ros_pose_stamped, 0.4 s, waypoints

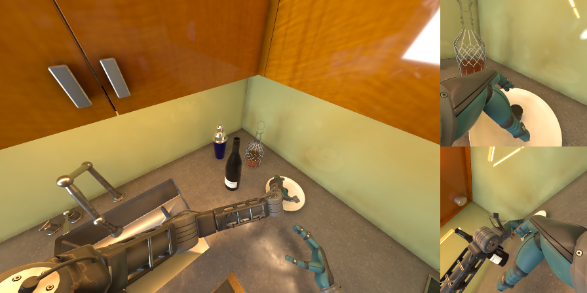R 499 -80 115, -3 100 0, 100 3 0, 96, tips 15 -12 123, 21 106 124, 4 107 125, -13 107 122. L 738 19 54, 52 -42 -75, -73 -67 -13, 96, tips 15 8 124, 23 -102 126, 6 -104 126, -10 -41 65. Base. Camera 225 50 741, 57 44 -70, 61 -79 0
right_pose: {position: {x: 0.4995, y: -0.0798, z: 0.1147}, orientation: {x: -0.493, y: -0.509, z: -0.492, w: 0.506}}
right_gripper: {position: 0.0960}
right_thumb: {thumb_x: 0.0153, thumb_y: -0.0122, thumb_z: 0.1225}
right_index: {index_x: 0.0209, index_y: 0.1059, index_z: 0.1241}
right_middle: {middle_x: 0.0037, middle_y: 0.1066, middle_z: 0.1250}
right_ring: {ring_x: -0.0129, ring_y: 0.1066, ring_z: 0.1220}
left_pose: {position: {x: 0.7381, y: 0.0194, z: 0.0539}, orientation: {x: 0.847, y: -0.394, z: 0.347, w: 0.083}}
left_gripper: {position: 0.0960}
left_thumb: {thumb_x: 0.0152, thumb_y: 0.0082, thumb_z: 0.1241}
left_index: {index_x: 0.0233, index_y: -0.1020, index_z: 0.1255}
left_middle: {middle_x: 0.0062, middle_y: -0.1045, middle_z: 0.1258}
left_ring: {ring_x: -0.0100, ring_y: -0.0406, ring_z: 0.0650}
base: {forward: 0.0000, left: 0.0000, turn_left: 0.000}

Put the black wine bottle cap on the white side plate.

right_pose: {position: {x: 0.4996, y: -0.0796, z: 0.1148}, orientation: {x: -0.493, y: -0.508, z: -0.492, w: 0.506}}
right_thumb: {thumb_x: 0.0151, thumb_y: -0.0131, thumb_z: 0.1225}
right_index: {index_x: 0.0209, index_y: 0.1060, index_z: 0.1238}
right_middle: {middle_x: 0.0037, middle_y: 0.1064, middle_z: 0.1258}
right_ring: {ring_x: -0.0128, ring_y: 0.1057, ring_z: 0.1221}
left_pose: {position: {x: 0.6934, y: 0.0179, z: 0.1246}, orientation: {x: 0.847, y: -0.395, z: 0.347, w: 0.084}}
left_thumb: {thumb_x: 0.0153, thumb_y: 0.0125, thumb_z: 0.1227}
left_index: {index_x: 0.0235, index_y: -0.1058, index_z: 0.1236}
left_middle: {middle_x: 0.0060, middle_y: -0.1063, middle_z: 0.1255}
left_ring: {ring_x: -0.0100, ring_y: -0.0406, ring_z: 0.0659}
base: {forward: -0.0002, left: 0.0001, turn_left: 0.000}
